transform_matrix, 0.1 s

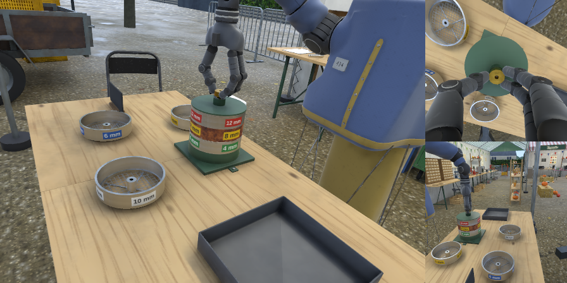R 657 -38 214, -2 1 -100, -45 89 1, 23, tips 0 -25 176, 15 22 177, -15 20 177. Camera 1049 622 445, -45 -76 -46, -88 46 9
matrix: -0.891 -0.454 -0.016 0.657 -0.454 0.891 0.005 -0.038 0.012 0.012 -1.000 0.214; gripper: 0.023; thumb: 0.000 -0.025 0.176; index: 0.015 0.022 0.177; middle: -0.015 0.020 0.177

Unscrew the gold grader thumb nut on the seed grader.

matrix: -0.607 -0.795 -0.012 0.656 -0.795 0.607 0.005 -0.037 0.003 0.012 -1.000 0.216; gripper: 0.008; thumb: 0.000 -0.010 0.171; index: 0.015 0.013 0.174; middle: -0.015 0.014 0.175
